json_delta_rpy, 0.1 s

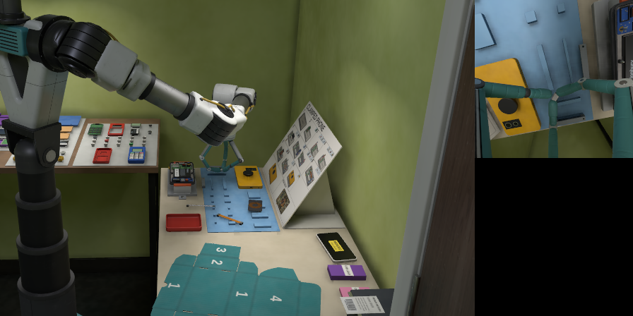R 600 -207 815, 1 0 -100, 6 100 0, 11, tips 0 -10 165, 11 5 167, -12 5 167. Base. Camera -912 -1261 1677, 77 50 -39, 56 -82 4

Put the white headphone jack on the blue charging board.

{"arm": {"position": {"x": -13.2, "y": 3.2, "z": 3.6}, "rotation": {"roll": -0.1, "pitch": -0.1, "yaw": 4.4}, "grip": 0.00}}
